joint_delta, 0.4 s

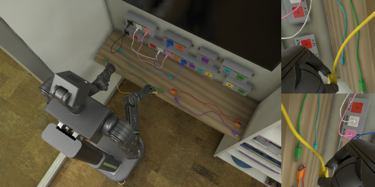R joints -9 14 -33 120 -44 -69 -6, 429 -169 965, 37 -71 -61, 89 46 0, 3, tips 12 28 104, 14 50 106, 6 37 54, -8 34 48, -18 34 44. L joints -12 13 -28 121 -45 -66 -9, 427 194 965, 36 73 -59, -90 44 0, 3, tips 12 -29 104, 13 -51 106, 6 -37 54, -8 -34 49, -18 -34 44. Torso joints 879. Base. Camera -26 -485 2504, 25 24 -94, 54 -84 -7

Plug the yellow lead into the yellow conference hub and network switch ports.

R478522495529505528475497t502507498i500492497m500500500r499501500l500500500 L491506465519494511476497t503485495i503516494m500499499r500499499l500500500 B500500500
